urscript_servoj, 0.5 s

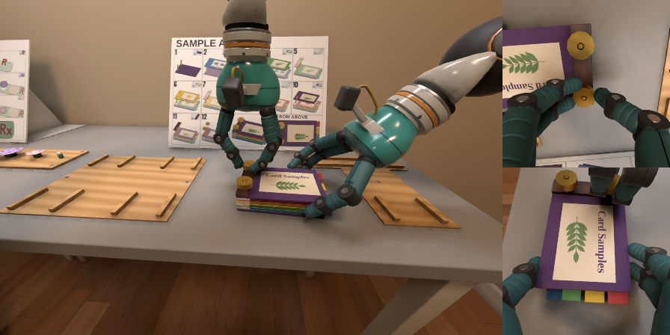R joints 66 72 -70 117 -81 37 -129, 418 -105 26, 11 67 -73, 99 -9 7, 87, tips 0 -53 146, 12 51 146, -12 50 147. L joints 97 31 -80 88 90 -83 -30, 457 -12 51, 0 0 -100, 28 96 0, 16, tips 0 17 146, 12 -12 146, -12 -19 146. Torso joints 472. Base. Head -3 30. Camera 198 -5 188, 87 -4 -50, -5 -100 0
servoj([1.1528, 1.2561, -1.2254, 2.0409, -1.4078, 0.6405, -2.2531]) # right
rq_move(79) # right
set_thumb([0.000, -0.053, 0.146]) # right
set_index([0.012, 0.051, 0.146]) # right
set_middle([-0.012, 0.050, 0.147]) # right
servoj([1.6995, 0.5375, -1.3886, 1.5319, 1.5756, -1.4548, -0.5166]) # left
rq_move(223) # left
set_thumb([0.000, 0.017, 0.146]) # left
set_index([0.012, -0.012, 0.146]) # left
set_middle([-0.012, -0.019, 0.146]) # left
set_torso([0.472])
set_base([0.000, 0.000, 0.0000])
set_head([-0.0518, 0.5224])

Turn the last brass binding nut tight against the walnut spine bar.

servoj([1.1528, 1.2559, -1.2253, 2.0408, -1.4061, 0.6415, -2.2550]) # right
rq_move(109) # right
set_thumb([0.000, -0.048, 0.146]) # right
set_index([0.012, 0.047, 0.147]) # right
set_middle([-0.012, 0.046, 0.147]) # right
servoj([1.6961, 0.5322, -1.3805, 1.5272, 1.5695, -1.4620, -0.7965]) # left
rq_move(255) # left
set_thumb([0.000, -0.004, 0.137]) # left
set_index([0.012, 0.000, 0.141]) # left
set_middle([-0.012, -0.005, 0.141]) # left
